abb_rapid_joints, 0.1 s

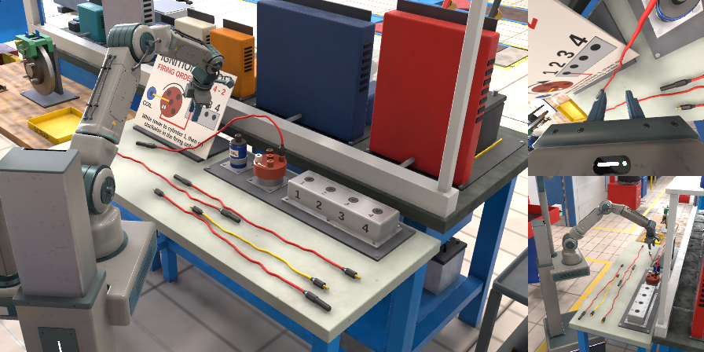R joints 11 42 -16 77 38 60 27, 684 -148 182, 26 30 -92, -89 -31 -35, 34. Torso joints 533. Base. Camera -1117 -478 983, 87 5 -49, 6 -100 1
MoveAbsJ [11.2,42.5,-15.8,77.1,38.4,59.7,27.2], vmax, fine, tool0;
g_MoveTo 34.4;
Set_torso [533.3];
Set_base [0.0,0.0,0.0];

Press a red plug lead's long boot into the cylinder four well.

MoveAbsJ [9.1,48.1,-15.2,70.5,42.6,64.5,42.9], vmax, fine, tool0;
Set_base [-0.2,0.0,0.0];
